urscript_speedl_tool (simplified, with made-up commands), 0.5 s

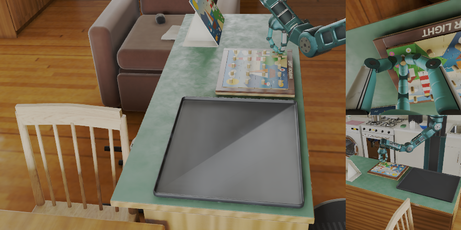R 363 831 1607, 0 100 0, -82 0 -58, 7, tips 0 -12 152, 11 6 151, -10 6 152. Base. Camera 879, -4 57 82, 100 7 0

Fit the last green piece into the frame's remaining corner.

speedl(in_tool([-0.002, 0.000, 0.019, 0.00, 0.00, 0.00]), a=5)
rq_move(255)
set_thumb([0.000, 0.000, 0.000])
set_index([0.000, 0.000, 0.000])
set_middle([0.000, 0.000, 0.000])
set_base([0.000, 0.000, 0.000])
